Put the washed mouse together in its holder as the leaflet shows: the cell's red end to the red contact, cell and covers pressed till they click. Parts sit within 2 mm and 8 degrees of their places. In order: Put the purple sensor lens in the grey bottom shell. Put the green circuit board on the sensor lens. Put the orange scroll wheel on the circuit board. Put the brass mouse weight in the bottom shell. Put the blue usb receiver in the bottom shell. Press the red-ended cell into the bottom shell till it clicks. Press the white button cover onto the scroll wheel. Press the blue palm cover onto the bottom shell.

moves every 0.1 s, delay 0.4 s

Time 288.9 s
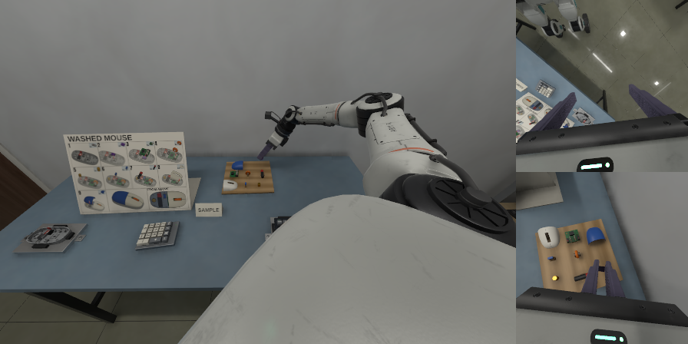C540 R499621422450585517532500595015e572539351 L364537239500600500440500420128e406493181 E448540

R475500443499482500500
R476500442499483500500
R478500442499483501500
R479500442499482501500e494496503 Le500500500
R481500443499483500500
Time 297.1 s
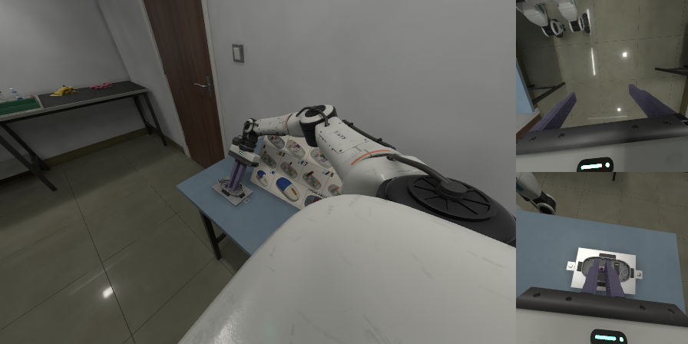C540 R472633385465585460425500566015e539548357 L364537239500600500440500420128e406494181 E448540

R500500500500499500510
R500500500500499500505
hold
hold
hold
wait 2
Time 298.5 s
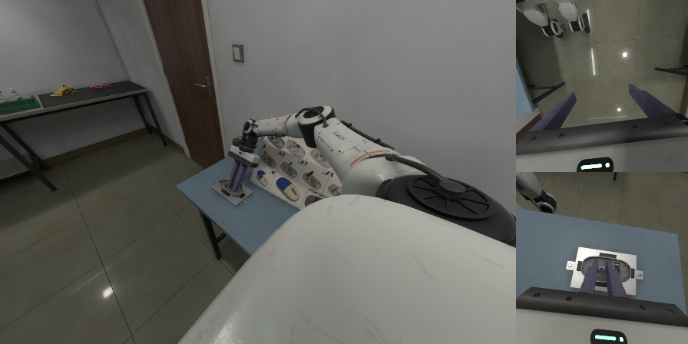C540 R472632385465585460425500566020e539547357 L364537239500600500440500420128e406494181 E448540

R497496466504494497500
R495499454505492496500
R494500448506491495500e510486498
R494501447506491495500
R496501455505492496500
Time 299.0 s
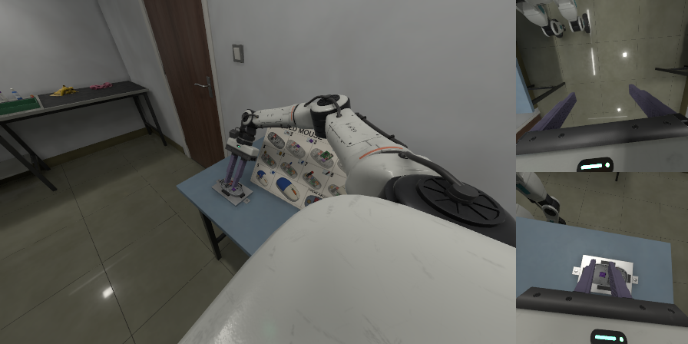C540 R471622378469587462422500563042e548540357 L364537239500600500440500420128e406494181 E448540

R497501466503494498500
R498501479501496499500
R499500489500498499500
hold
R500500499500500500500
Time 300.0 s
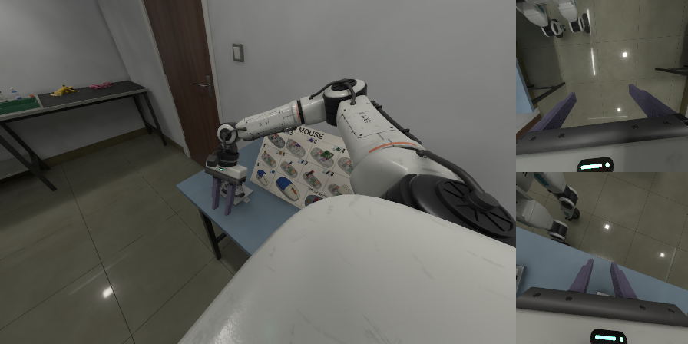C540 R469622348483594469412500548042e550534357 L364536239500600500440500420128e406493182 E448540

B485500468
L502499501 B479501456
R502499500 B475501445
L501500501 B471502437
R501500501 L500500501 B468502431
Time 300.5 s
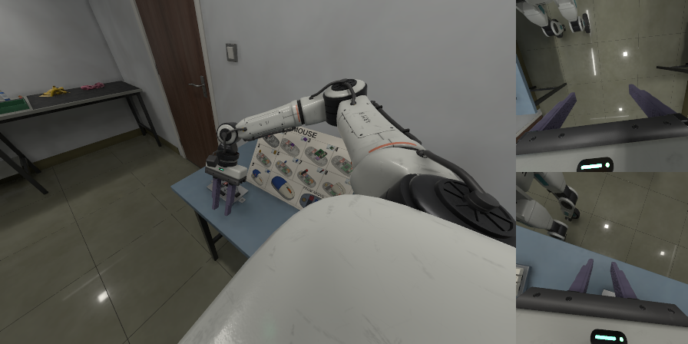C540 R469622348483593469412500548042e550533356 L364537239500600500440500420128e406493182 E448540

B467502428
B466502426
B467503427
B468503431
B471502437
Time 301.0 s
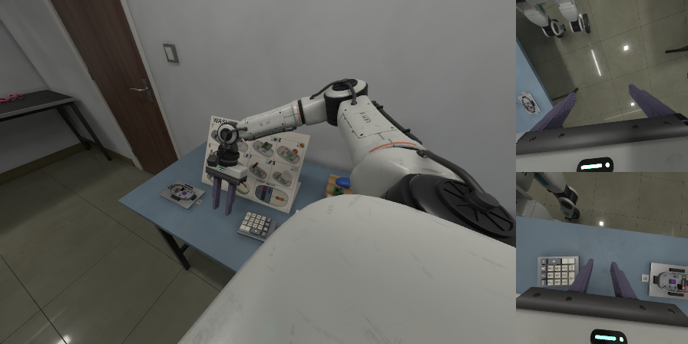C540 R469622348483593469412500548042e550534357 L364536239500600500440500420128e406493182 E448540

B475501445
B480501456
B485500468
R498500499 L499501499 B491500480
L499501499
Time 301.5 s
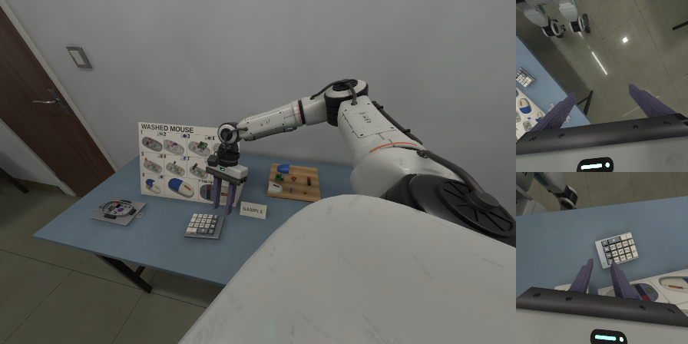C540 R469622348483593469412500548042e550534357 L364536239500600500440500420128e406493182 E448540

R498501500 L498501499
hold
R500500500
L501499500
hold
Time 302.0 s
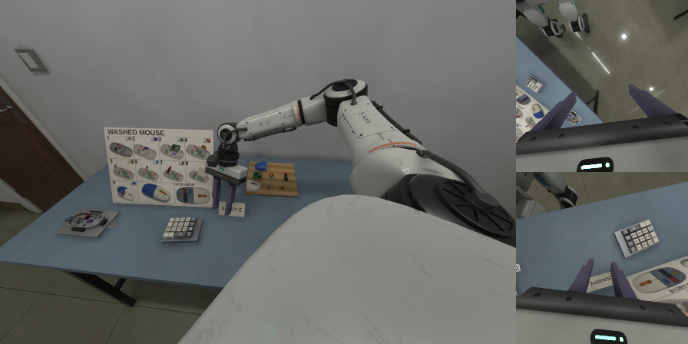C540 R469622348483593469412500548042e550534357 L364536239500600500440500420128e406493182 E448540

hold
R502500502
R505500505501499500500
R512500513502497499500
R521500522504494498500
R530500533506492497500
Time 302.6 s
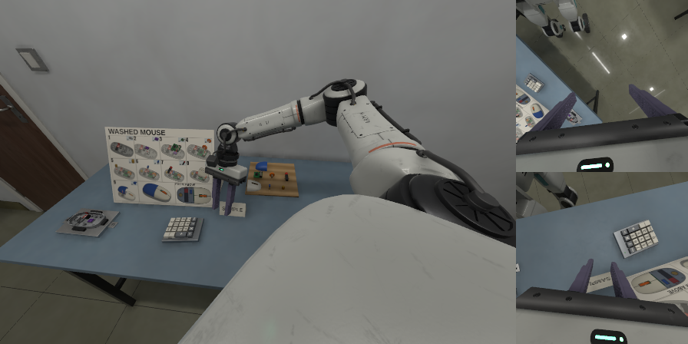C540 R469622348483593469412500548042e550534357 L364536239500600500440500420128e406493182 E448540

R536500543508491496500
R538499550509489496500e510497498
R537499554509488496500
R534500557510489496500
R531501558510489497500
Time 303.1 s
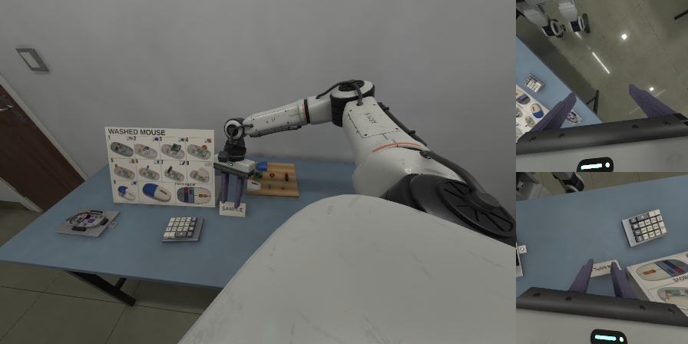C540 R480622360489596474408500539042e556534356 L364536239500600500440500420128e406493182 E448540

R526500557510489498500
R521501554509490498500
R515506544507492498500
R509510532506494499500e488501502
R504510518
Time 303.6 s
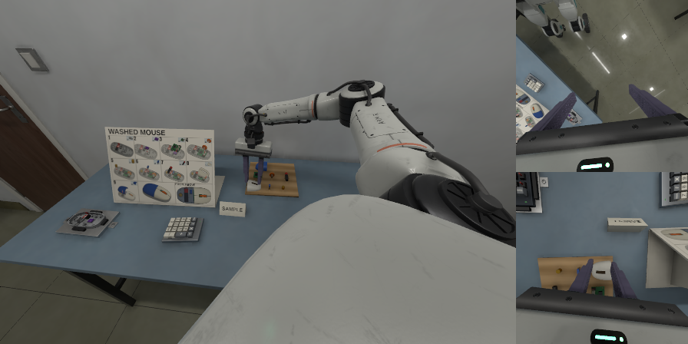C540 R498622391498599490402500519042e558534355 L364536239500600500440500420128e406493182 E448540

R501507508502499500500
R500505503
hold
hold
hold
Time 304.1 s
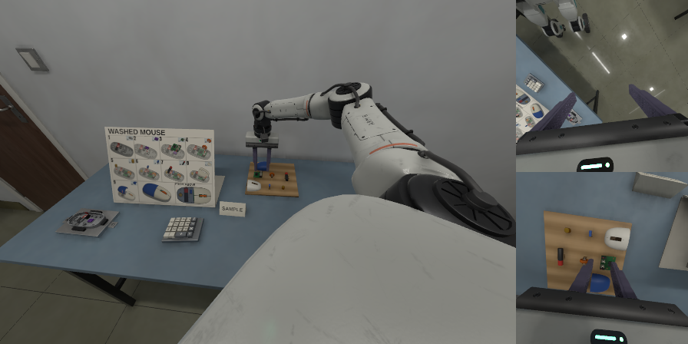C540 R504625409500600499400500508042e552536356 L364536239500600500440500420128e406493182 E448540

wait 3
R499502500500500500477
R498505501
R497507501501499500500
R498508501
R499507500
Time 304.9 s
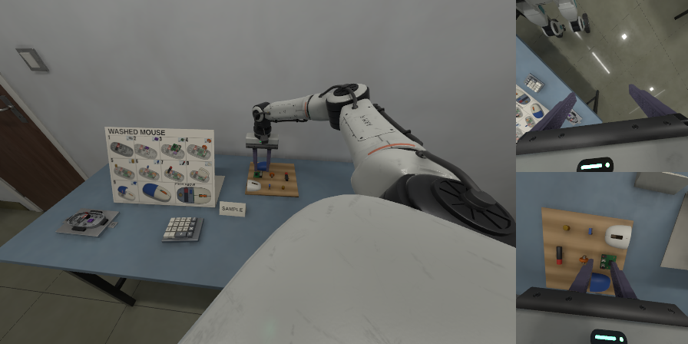C540 R504626409500600500400500507042e552536356 L364536239500600500440500420128e406493182 E448540

R499505500
R499505500
R500505500
hold
R500501500
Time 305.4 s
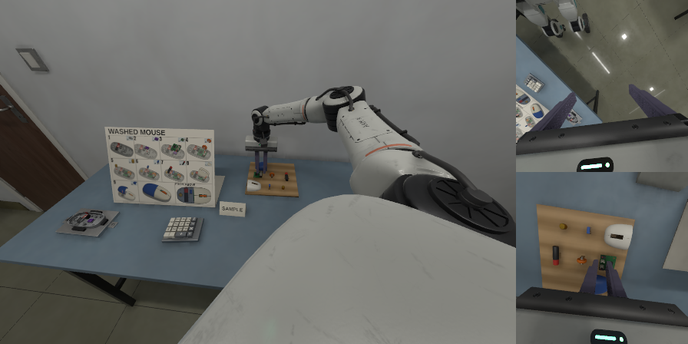C540 R503630410500600501400500507019e551537357 L364536239500600500440500420128e406493182 E448540

R500500500500500500487
hold
hold
hold
hold
hold
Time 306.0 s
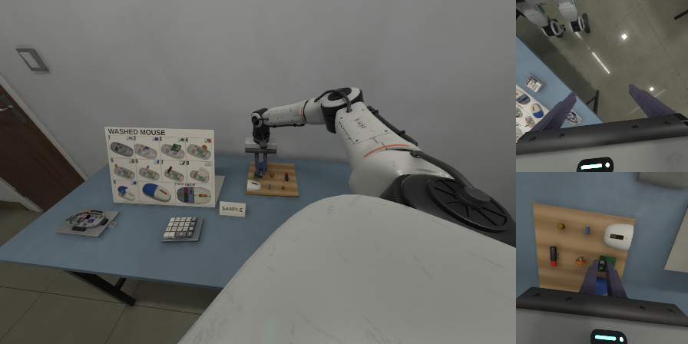C540 R503632410500600501400500507019e550538357 L364536239500600500440500420128e406493182 E448540

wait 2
R500495500
R500489500
R499478499
R498471496
R494477489500502499500
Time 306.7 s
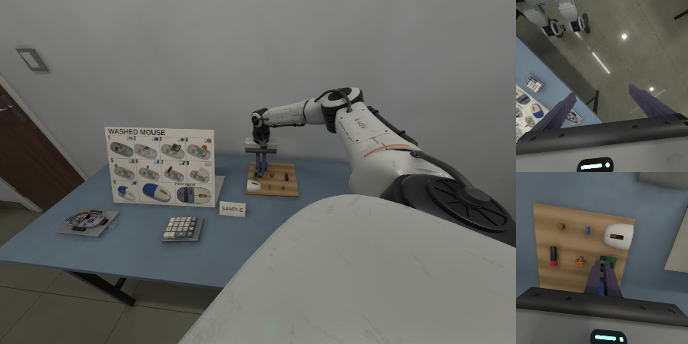C540 R503631410500600501400500507009e551538357 L364536239500600500440500420128e406493182 E448540

R488487479499504499500
R480495466499507500500
R474499455500509500500
R470500447500510500500e501493499
R467501443499511500500e494491500
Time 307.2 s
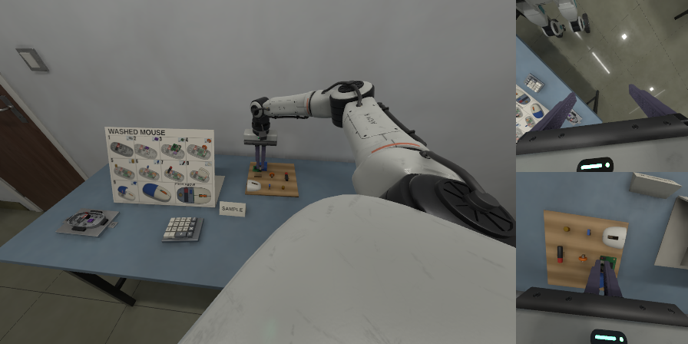C540 R501620406501600501400500509009e554533356 L364536239500600500440500420128e406493182 E448540

R466501442499511501500e488492501
R467501443499511500500
R468500444499511500500
R470500447499510500500
R476500457499508501500
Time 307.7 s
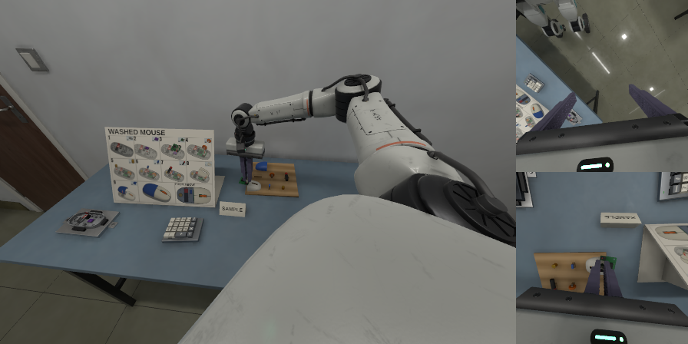C540 R486620379501600501404500526009e553530356 L364536239500600500440500420128e406494182 E448540

R482501467499506501500
R489500480499504501500
R494500491
R498500497500501500500
hold
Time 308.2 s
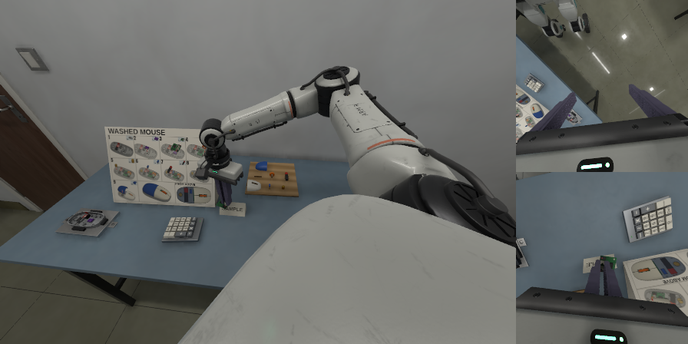C540 R471619352501600501410500543009e540527356 L364536239500600500440500420128e406493182 E448540

R500500500499500500500
hold
hold
B501500501
B503500507
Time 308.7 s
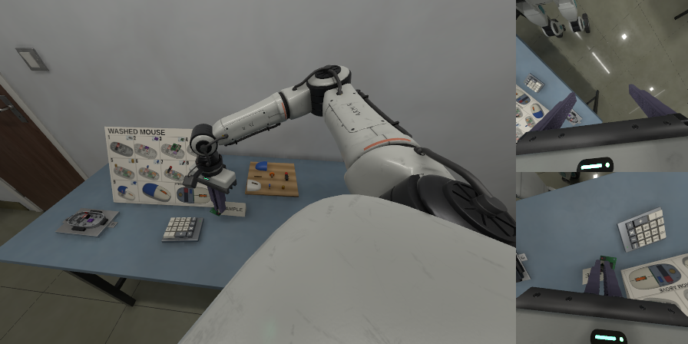C540 R469619348501600501411500546009e539527356 L364536239500600500440500420128e406493182 E448540

B508500518
B513500532
R498500500 L498501499 B519501545
R498500500 B523501555
B526502563
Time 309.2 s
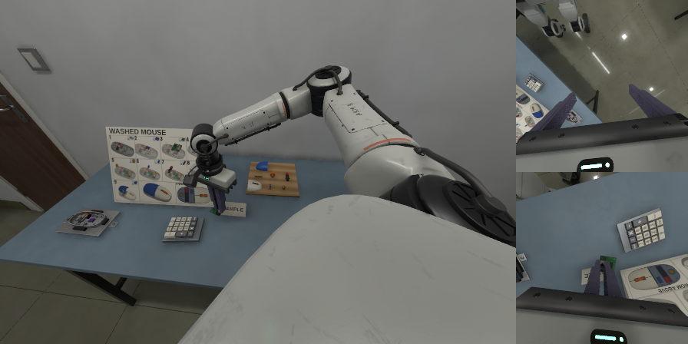C540 R468620348500600500411500546009e537527357 L364536239500600500440500420128e406493181 E448540

L500500499 B529502569
B530502572
R499500500 B531502574
B530502573
B528502569
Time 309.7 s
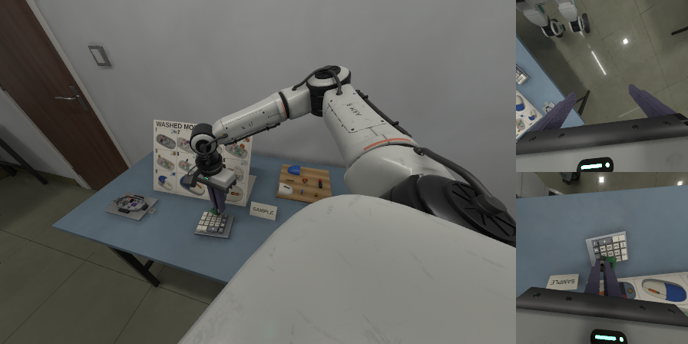C540 R468620348500600500411500546009e533527358 L363536239500600500440500420128e406493179 E448540

B526502562
B523501553
B518500543
R501500500501500501500 L501500501 B513500532
B507500519
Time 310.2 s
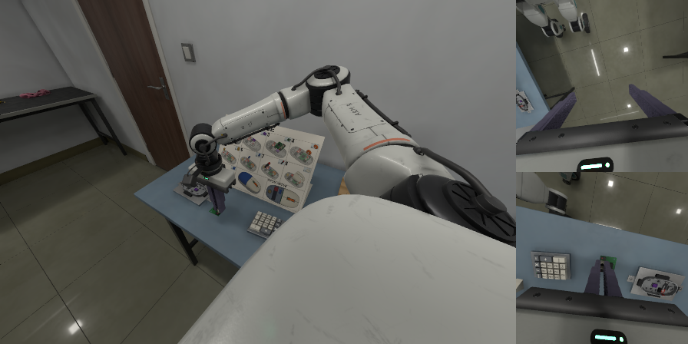C540 R468620348501600500411501546009e534527357 L364536238500600500440500420128e406493180 E448540

R501500500 L501500501
R502500501
L501499501
hold
hold
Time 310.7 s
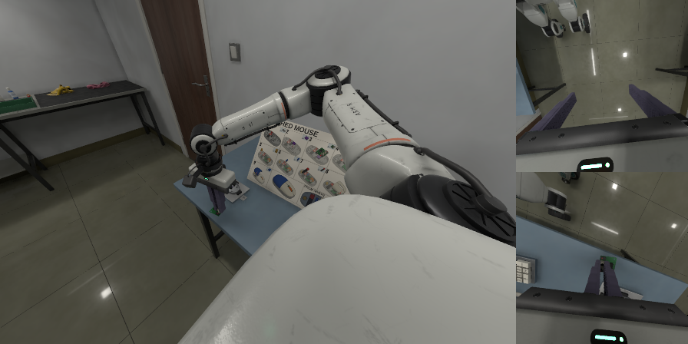C540 R468620348500600501411500546009e539527356 L364536239500600500440500420128e406493182 E448540

hold
hold
R500500503
R501500507500501500500
R503500517500503500500
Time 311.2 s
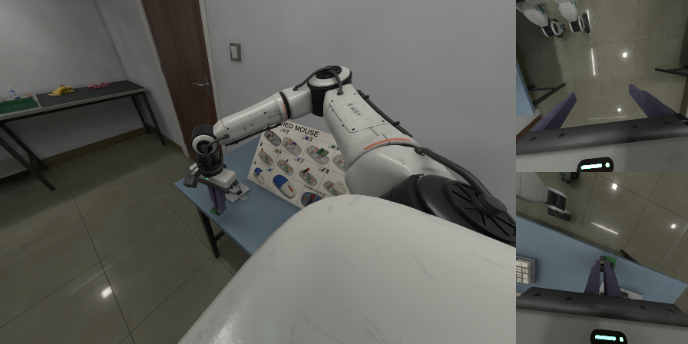C540 R469620348500600501411500546009e539527356 L364536239500600500440500420128e406493182 E448540

R505500529500506500500
R507500543500508500500
R509500553500509500500
R509501555500510500500
R508504551501509500500
R506511539501507500500e491505501
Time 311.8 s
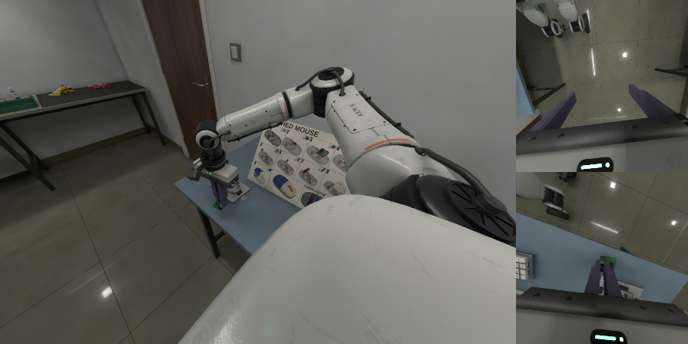C540 R470620358500600501414500551009e542529357 L364536239500600500440500420128e406493182 E448540

R504517526501505500500
R501515514
R500509506
R500504502
hold
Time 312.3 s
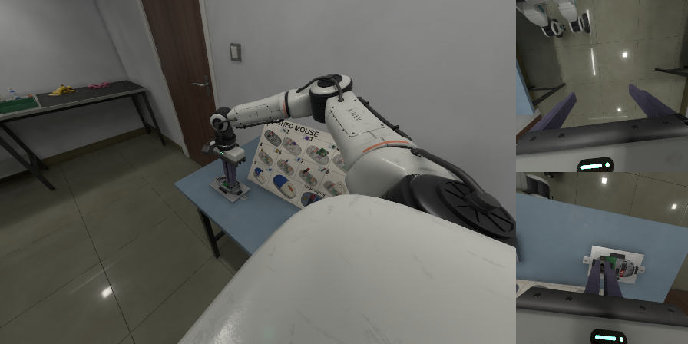C540 R474623384500600500423500564009e540533357 L364536239500600500440500420128e406493182 E448540

hold
hold
hold
hold
hold
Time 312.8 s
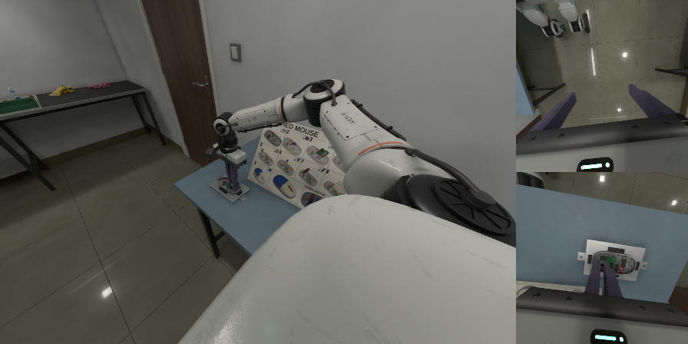C540 R474627386500600501424500565009e539534357 L364536239500600500440500420128e406493182 E448540

R499502500499501500500
R499505500
R500506500499501499500
R500505500
R500506500500500500500
R500507500
hold
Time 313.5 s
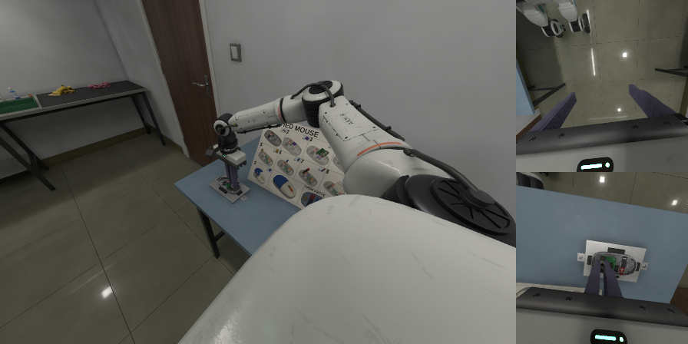C540 R474629386501600500425501566009e538535357 L364536239500600500440500420128e406493182 E448540

hold
hold
R500502500500500500506
hold
hold
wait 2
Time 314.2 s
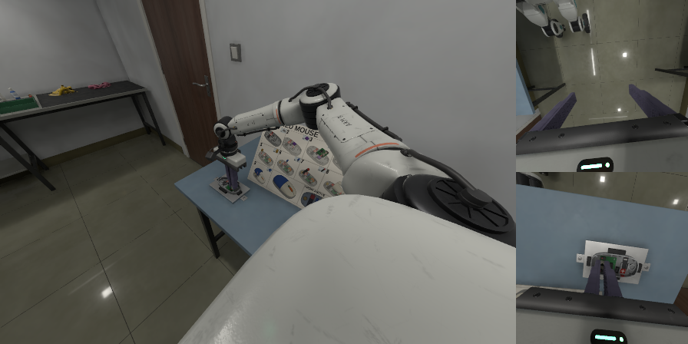C540 R474631386501600500425501566009e537536357 L364536239500600500440500420128e406493182 E448540

hold
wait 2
R500494500
R500488499501500501500
R501482496
R505479492500502500527
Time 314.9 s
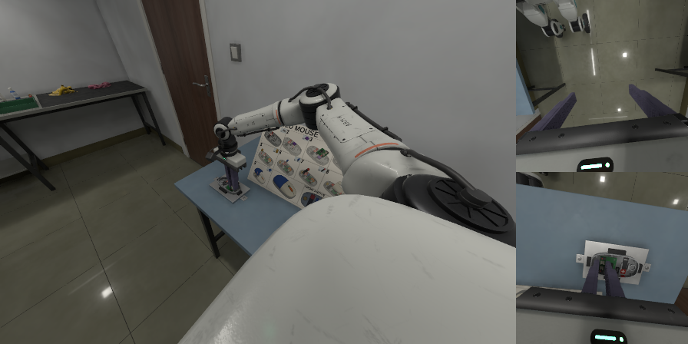C540 R474631386501600500425501566015e537536357 L364536239500600500440500420128e406493182 E448540

R510484481500505500500
R516493469500508500500
R522499457499512500500
R527500449499514500500e534498495
R529501445499514500500e536504493
